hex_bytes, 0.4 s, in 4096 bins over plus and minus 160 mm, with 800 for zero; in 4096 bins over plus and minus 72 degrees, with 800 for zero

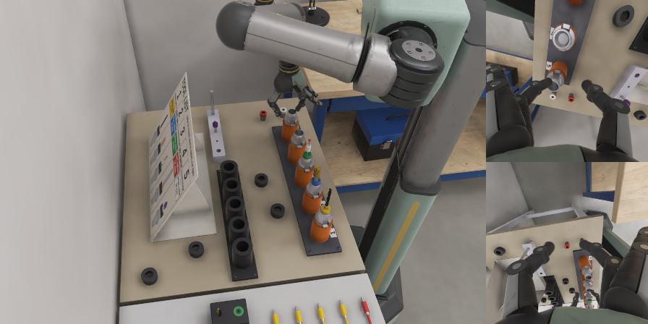R 77 854 1325, 2 100 0, 100 -2 6, 39, tips 0 -29 145, 23 102 129, 0 28 147, -23 102 130. L 147 916 1046, 6 100 -1, -95 6 -30, 47, tips 0 33 145, 23 -98 133, 0 -31 147, -23 -101 131. Base. Camera 1951, 1 74 67, 100 -1 0

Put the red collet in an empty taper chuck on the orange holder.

4F97BFBA97D581154EAF1800800800800800800800800800800800800B9EB6368B7E37F98C8A248007F47FD8007F27F6800800800800800800800800800
